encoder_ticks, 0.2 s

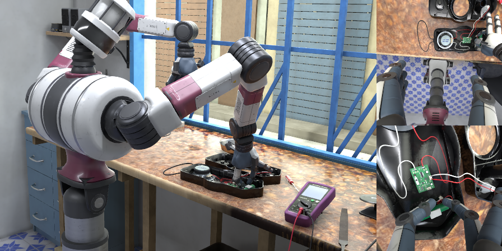R joints 126 24 23 106 -79 -24 70, 557 -209 1007, 29 11 -95, 95 -12 28, 12, tips 0 -16 145, 23 103 129, 0 14 146, -23 103 129. L joints 136 11 66 87 136 83 -27, 460 8 1289, 0 0 -100, 0 -100 0, 126, tips 0 76 145, 23 -74 147, 0 -74 147, -23 -74 147. Torso joints 316. Camera -713 -1167 1591, 69 68 -23, 71 -71 2
3480,2325,2313,3259,1153,1772,2843,12,0,-16,145,23,103,129,0,14,146,-23,103,129,3597,2175,2798,3038,3594,2994,1740,126,0,76,145,23,-74,147,0,-74,147,-23,-74,147,316

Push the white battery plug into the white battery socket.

3479,2323,2311,3259,1151,1775,2846,12,0,-16,145,23,103,129,0,14,146,-23,103,129,3597,2175,2798,3038,3594,2994,1740,126,0,76,145,23,-74,147,0,-74,147,-23,-74,147,316
